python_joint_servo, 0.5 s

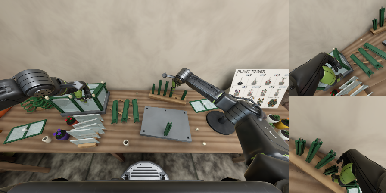R joints 64 33 -67 76 38 -68 55, 639 -217 128, 0 1 -100, 98 -20 0, 24, tips 15 20 125, 15 74 125, 6 43 74, -10 40 66, -22 39 59. L joints 102 80 -98 131 64 -69 56, 421 302 264, 0 0 -100, -100 0 0, 12, tips 15 -33 124, 24 -61 125, 6 -60 125, -10 -40 66, -21 -39 59. Torso joints 441. Base. Head 0 49. Camera 101 1 647, 66 0 -75, 0 -100 0
right.servo_j([1.108, 0.584, -1.170, 1.331, 0.659, -1.194, 0.963])
right.gripper.move(0.024)
right.move_thumb(0.015, 0.020, 0.125)
right.move_index(0.015, 0.074, 0.125)
right.move_middle(0.006, 0.043, 0.074)
right.move_ring(-0.010, 0.040, 0.066)
right.move_little(-0.022, 0.039, 0.059)
left.servo_j([1.773, 1.402, -1.707, 2.281, 1.117, -1.198, 0.971])
left.gripper.move(0.012)
left.move_thumb(0.015, -0.033, 0.124)
left.move_index(0.024, -0.061, 0.125)
left.move_middle(0.006, -0.060, 0.125)
left.move_ring(-0.010, -0.040, 0.066)
left.move_little(-0.021, -0.039, 0.059)
torso.move(0.441)
base.move(0.000, 0.000, 0.000)
head.move(-0.001, 0.851)

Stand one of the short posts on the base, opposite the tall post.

right.servo_j([1.092, 0.578, -1.173, 1.316, 0.646, -1.172, 0.968])
right.gripper.move(0.023)
right.move_thumb(0.015, 0.023, 0.125)
right.move_index(0.015, 0.072, 0.125)
right.move_little(-0.022, 0.040, 0.060)
left.move_index(0.024, -0.060, 0.125)
left.move_middle(0.007, -0.060, 0.125)
left.move_little(-0.021, -0.039, 0.060)
